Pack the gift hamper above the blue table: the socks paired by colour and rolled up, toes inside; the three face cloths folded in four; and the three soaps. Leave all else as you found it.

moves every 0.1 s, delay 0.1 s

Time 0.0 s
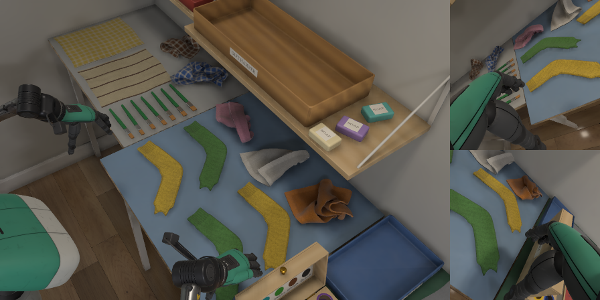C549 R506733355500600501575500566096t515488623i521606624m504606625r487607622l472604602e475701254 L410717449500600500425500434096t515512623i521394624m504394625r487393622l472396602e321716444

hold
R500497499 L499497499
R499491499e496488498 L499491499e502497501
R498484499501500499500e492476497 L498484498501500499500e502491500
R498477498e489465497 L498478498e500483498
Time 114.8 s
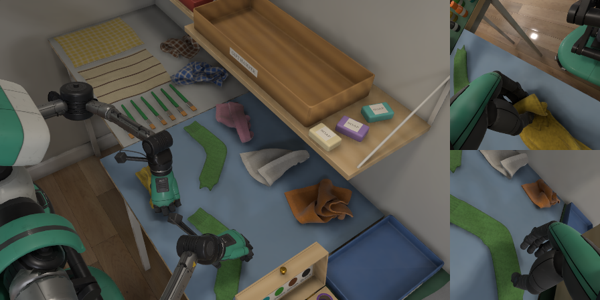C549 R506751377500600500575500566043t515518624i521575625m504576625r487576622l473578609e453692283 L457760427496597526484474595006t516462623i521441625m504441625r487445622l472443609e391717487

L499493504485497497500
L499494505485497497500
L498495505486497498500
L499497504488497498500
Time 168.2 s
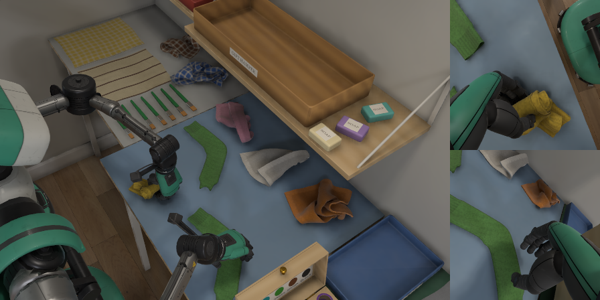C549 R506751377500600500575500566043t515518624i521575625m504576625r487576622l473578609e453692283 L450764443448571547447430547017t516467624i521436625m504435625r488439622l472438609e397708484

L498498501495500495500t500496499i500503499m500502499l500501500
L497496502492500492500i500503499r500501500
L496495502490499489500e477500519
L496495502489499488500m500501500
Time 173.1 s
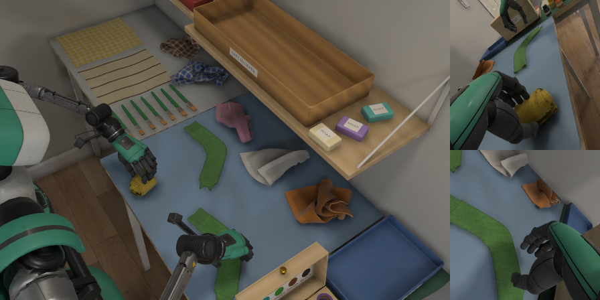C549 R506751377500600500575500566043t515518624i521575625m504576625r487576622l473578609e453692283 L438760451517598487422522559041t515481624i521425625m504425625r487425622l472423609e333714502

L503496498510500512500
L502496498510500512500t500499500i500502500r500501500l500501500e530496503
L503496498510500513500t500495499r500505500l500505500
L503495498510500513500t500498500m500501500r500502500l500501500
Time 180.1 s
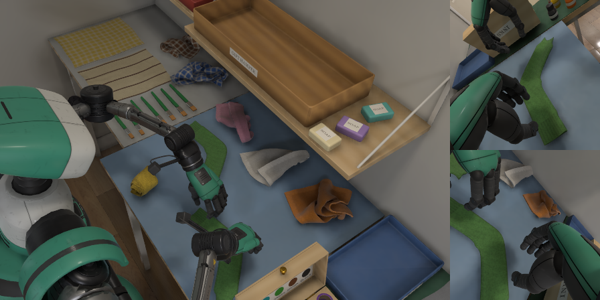C549 R511744378500600500565500576040t515519624i521574625m504575625r487575622l473577609e476692276 L489752415500600500431500572039t515480624i521426626m504426625r487425622l472423610e408717484

L498527499501496501500
L499524499501497501500
L499521499500498500500
L499516500500499500500
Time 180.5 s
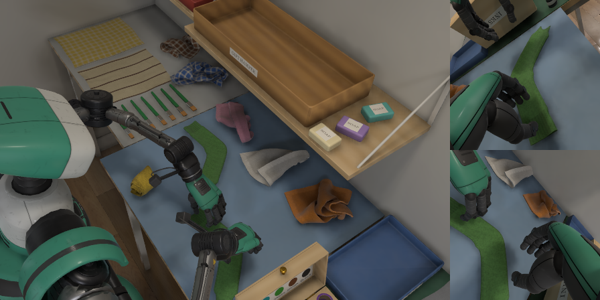C549 R511744378500600500565500576040t515519624i521574625m504575625r487575622l473577609e476692276 L489762415499600501428498570039t515480624i521426626m504426625r487425622l472423610e407721484

L499514500
L500508500
L500505500
hold
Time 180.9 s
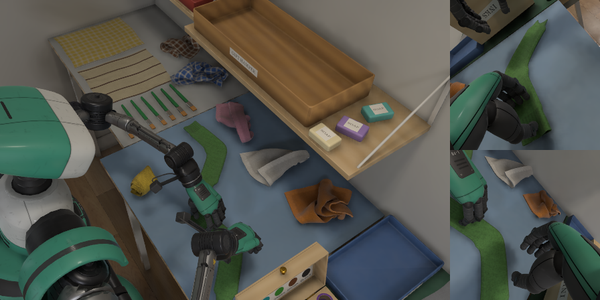C549 R511744378500600500565500576040t515519624i521574625m504575625r487575622l473577609e476692276 L488767415499600501428498569039t515480624i521426625m504426625r487425622l472423610e406723483

L500501500i500499500m500499500
hold
hold
hold
hold
Li500498500
L500502500m500499501
hold
Lm500498501
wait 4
Li500498501m500497501
Lt500499500i500499500m500499500r500504500l500504500
Lt501494499i500503500m500502500r500506500l500506500
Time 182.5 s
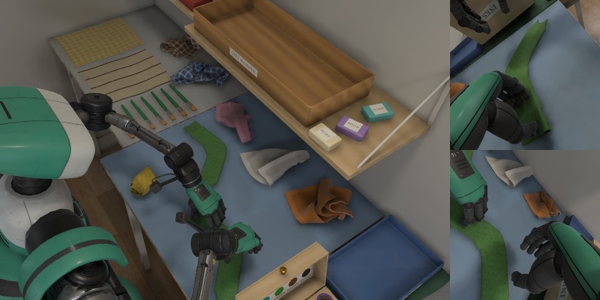C549 R511744378500600500565500576040t515519624i521574625m504575625r487575622l473577609e476692276 L488767415499600501428499569039t515480624i521426625m504426625r487426622l472424610e406724483

Lt501488498i500506499m500504499
Lt501486497i500507499m500504499
L499502501t500489498i500506499m500504499r500502500l501502500
L499502501t500493499i500505499m500504500r500503500l501503500
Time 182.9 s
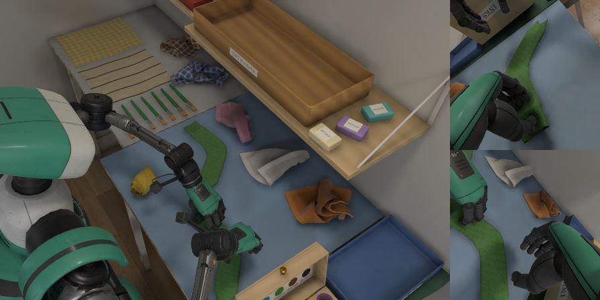C549 R511744378500600500565500576040t515519624i521574625m504575625r487575622l473577609e476692276 L489767415499600501428499569022t516468622i521432624m504430624r487431622l472429610e406724483

Lr500503500l500503500
L500502500t500500501i500502500m500502500r500503500l500503500
Lt500503501i500501501m500502501r500503500l500504500
Lt500504501i500499501m500501501r500503500
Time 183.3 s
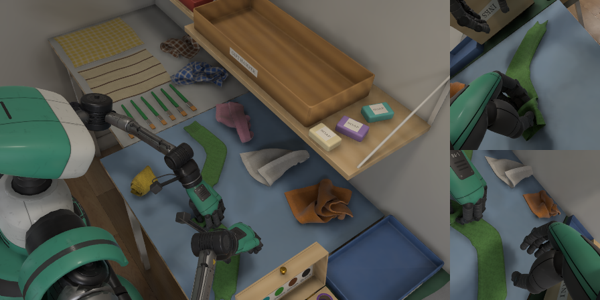C549 R511744378500600500565500576040t515519624i521574625m504575625r487575622l473577609e476692276 L489767415499600501428499569015t516464622i521436624m504434624r487436622l473434610e406724483

Li500499501r500503500l500503500
L499503501t499503501
Lt500498500i500501500m500501500
L499502501t500492498i500504499m500503499
Lt501490497i500505499r500501500l500501500
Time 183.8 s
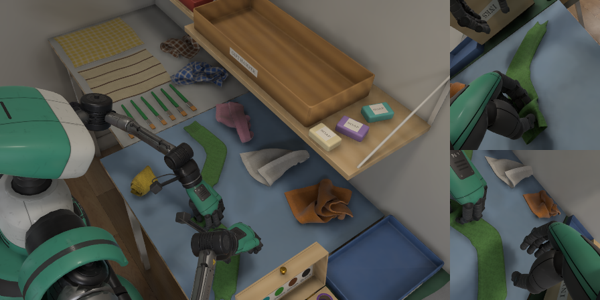C549 R511744378500600500565500576040t515519624i521574625m504575625r487575622l473577609e476692276 L489767415499600501428499569016t516467623i521436624m504435624r487438622l473437610e406724483

Lm500503500
Li500503500r500502500l500501500
L500502500t500498500l500501500
Li500502500m500501500l500502500
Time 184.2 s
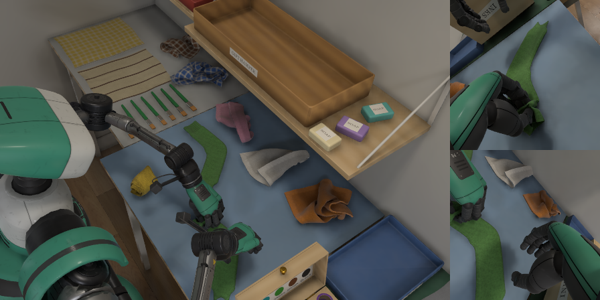C549 R511744378500600500565500576040t515519624i521574625m504575625r487575622l473577609e476692276 L488767415499600501428499569003t516458620i521441624m504439624r487440622l472438610e406724483

Lt500498500m500502500r500502500
Lt500498500i500502500l500502500
Lt500497500r500502500
Li500503499m500502500l500502500
Lt500497499r500502500
Lt500496499i500504499m500502500l500502500
hold
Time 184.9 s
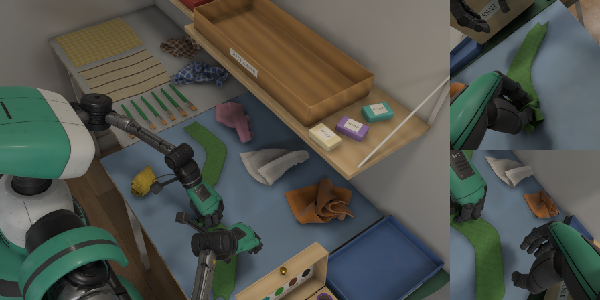C549 R511744378500600500565500576040t515519624i521574625m504575625r487575622l473577609e476692276 L489767415499600501428499569000t516456621i521442624m504442624r487444622l472441610e406724483

Lr500501500
Li499505499m500502500r500501500l500501500
Lt500496498
Lt500495498r500501500l500501500
L499503501i500505499r500501500l500501500
Lm500501500
Lr500501500
R500501502500499500500 L499502502i500505498l500501500
R499502504500496500500 L498501503t501494498
